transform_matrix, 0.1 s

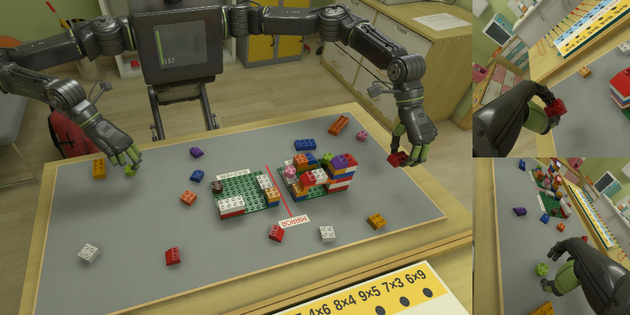R 403 -235 62, -1 0 -100, 69 72 -1, 48, tips 15 15 124, 24 78 125, 6 78 125, -10 40 66, -22 39 60. L 655 465 115, 0 0 -100, -100 -7 0, 25, tips 15 -28 124, 24 -69 125, 7 -69 125, -10 -41 57, -22 -41 52. Base. Camera 1051 -123 673, -66 22 -71, 31 95 1
right matrix: -0.724 0.690 -0.008 0.403 0.690 0.724 -0.002 -0.235 0.004 -0.007 -1.000 0.062; gripper: 0.048; thumb: 0.015 0.015 0.124; index: 0.024 0.078 0.125; middle: 0.006 0.078 0.125; ring: -0.010 0.040 0.066; little: -0.022 0.039 0.060
left matrix: 0.070 -0.998 0.003 0.655 -0.998 -0.070 -0.001 0.465 0.001 -0.003 -1.000 0.115; gripper: 0.025; thumb: 0.015 -0.028 0.124; index: 0.024 -0.069 0.125; middle: 0.007 -0.069 0.125; ring: -0.010 -0.041 0.057; little: -0.022 -0.041 0.052
base: 0.000 0.000 0.000

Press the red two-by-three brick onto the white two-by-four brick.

right matrix: -0.723 0.691 -0.010 0.403 0.691 0.723 -0.005 -0.235 0.004 -0.010 -1.000 0.062; index: 0.024 0.079 0.125; ring: -0.010 0.041 0.066; little: -0.021 0.039 0.060
left matrix: 0.070 -0.998 0.002 0.654 -0.998 -0.070 -0.001 0.441 0.001 -0.002 -1.000 0.151; gripper: 0.010; thumb: 0.020 -0.066 0.106; index: 0.021 -0.048 0.118; middle: 0.006 -0.048 0.116; ring: -0.010 -0.043 0.056; little: -0.021 -0.041 0.051
